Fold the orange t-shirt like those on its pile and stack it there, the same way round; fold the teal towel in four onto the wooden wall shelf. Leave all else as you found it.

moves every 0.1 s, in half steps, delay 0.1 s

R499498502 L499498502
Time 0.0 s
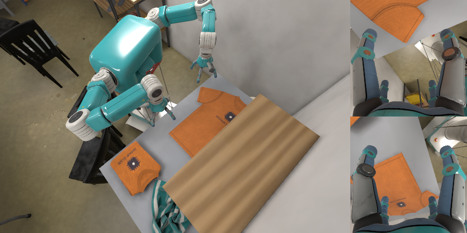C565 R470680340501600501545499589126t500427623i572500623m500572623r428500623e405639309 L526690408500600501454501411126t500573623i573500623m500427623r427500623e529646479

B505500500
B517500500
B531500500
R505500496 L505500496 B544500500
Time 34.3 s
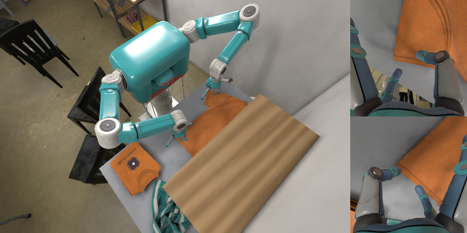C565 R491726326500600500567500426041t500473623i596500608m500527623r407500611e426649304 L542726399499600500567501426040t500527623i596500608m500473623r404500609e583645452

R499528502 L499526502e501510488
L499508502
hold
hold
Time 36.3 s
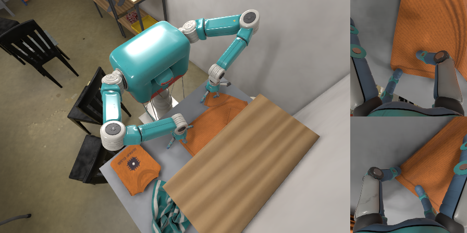C565 R491735326501600500567499425039t500474623i596500608m500526623r407500611e428654303 L542734399499600500567501426039t500526623i596500608m500474623r404500609e584649448

R502504497t500504500m500496500 L504502498t500496500
R502502497t500504501m500496501 L505502496t500496501m500504501
R501504498t500504501m500497501 L504502498t500496501
R502504497t500504500m500496501 L504504498t500496501m500504501
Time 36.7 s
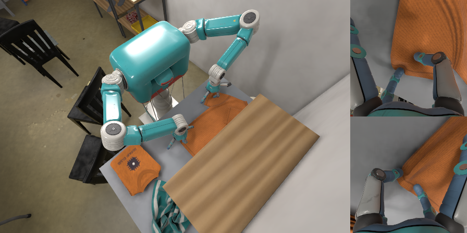C565 R492735325500600500567500425029t500479623i596500608m500521623r407500611e428654303 L542734398500600500567500426028t500520623i596500608m500479623r404500609e584649448

R502504497t500505500m500496500 L504504498t500495500m500504500
R502504497t500505500m500496500 L504504498t500495500m500504500
R502504497t500505500m500496500 L504504498t500495500m500504500
R502504497t500504500 L504502498t500495500m500504501
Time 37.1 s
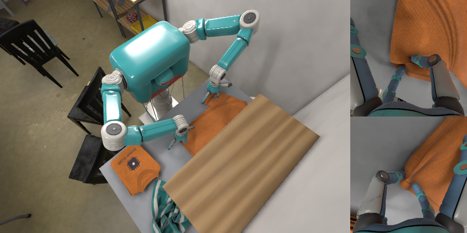C565 R493735324500600500567500425017t500486623i596500608m500516622r407500611e429655303 L543734397500600500567500426016t500514623i596500608m500484622r404500609e584649448

R502504497t500504500m500497501 L504502498t500496500m500503501
R501504496t500504500m500497501 L504504498t500496500m500504500
R501504496t500504501m500497501 L504504498t500496500m500504500
R502504497t500504501m500497501 L504502498t500496500m500504500
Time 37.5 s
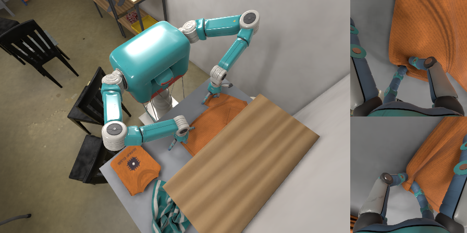C565 R493735323500600500567500426009t500490623i596500608m500512622r407500611e429655303 L544734396500600500567500426007t500509623i596500608m500489623r404500609e584649448

R502504497t500505500m500496501 Lt500496501m500503501
Rm500496501 L502504501t500496500m500504500
Rt500500499m500495500 Lt500499500m500501500
R498506499t500507496m500492496 Lt500488492i498500502m500518489r502500502
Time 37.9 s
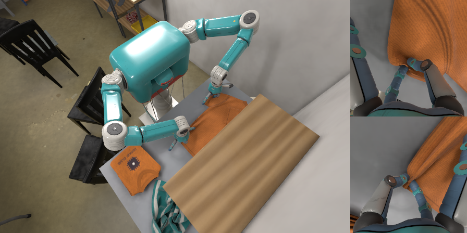C565 R494734323500600500567500426003t500493624i596500608m500509624r407500611e429655303 L545734395500600500567500426001t500506624i596500608m500491624r404500609e584649448

Rt500520488i499500502m500476483r499500499 Lt500477483i495500504m500531475r505500504
Rt500529478i497500503m500466468r502500502 L499504502t500471475i495500504m500539462
Rt500531474i495500504m500462462r504500504 Li495500504r505500504
Ri495500504r505500504 Li495500504r505500504
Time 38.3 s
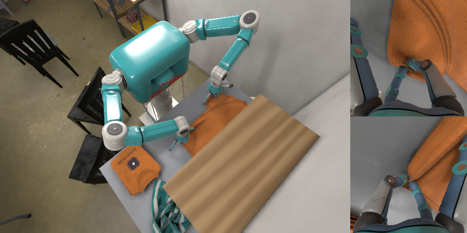C565 R494735323500600500567500426000t500494624i595500609m500507623r408500612e429655303 L545734395500600500567500426000t500505623i592500612m500491623r408500612e584649448

Ri495500504r505500503 Li495500504r505500504
Ri495500504r504500503 Li494500504r506500504
R497502501i494500504r504500503 L502498501i494500504r506500504
R498498499i494500504r505500503 L504490498r506500503
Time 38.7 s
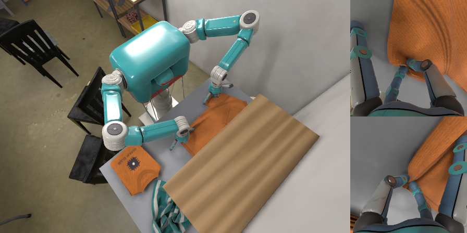C565 R494735323500600500567500426000t500494624i588500615m500507623r414500617e429655303 L545734395500600500567500426000t500505623i586500617m500491623r414500617e584649448

R498492499i494500504r501500501 L506478495i496500502r506500503
R498486499i494500503 L508464491r505500503
R501480498i494500503r501500500 L510458490i497500501r505500503
R502478497r501500500 L512456486i496500502r504500502
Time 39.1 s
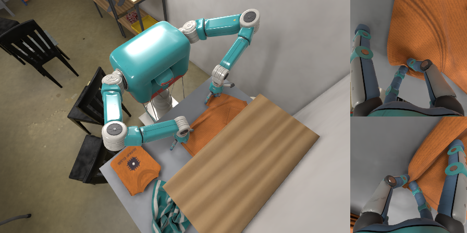C565 R494734322500600500567500425000t500494624i582500619m500507623r416500618e429654303 L546730394499600500567501426000t500505623i581500619m500491623r420500620e584647449

R503478495i495500502r501500500 L515458486i496500502r502500501
R503480495r503500502 L516460484i496500502
R505482496r505500503 L517464482r501500500
R504484493r504500502 L518470481r501500500
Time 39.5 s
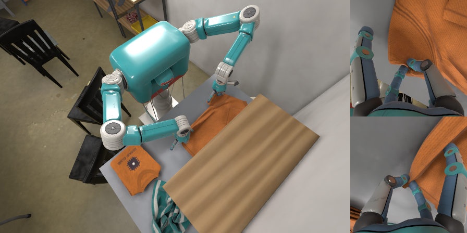C565 R495730321500600500567500425000t500494624i576500621m500507623r418500619e428653303 L549722391500600500567501426000t500505623i577500621m500491623r424500622e583644451

R504486493r501500501 L519472479
R506488495r501500500 L520474477
R507488493r500500499 L521476476
R508488491r499500499 L525478474
